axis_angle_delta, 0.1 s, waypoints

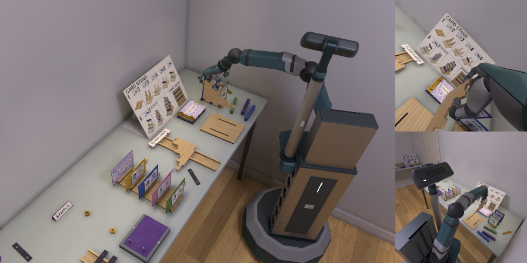R 201 622 240, -4 0 -100, 30 96 -1, 27, tips 16 19 107, 16 76 107, 6 46 62. Base. Camera -1239 573 1279, 72 4 -69, 12 -99 7

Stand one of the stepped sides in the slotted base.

position: -0.1 0.0 0.1; rotation: 0.58 -0.47 -0.67 0.4; gripper: 1.3; thumb: 0.0 1.4 -0.4; index: 0.2 -1.5 -0.5; middle: 0.0 0.0 0.0
base: 1.4 0.0 -0.1
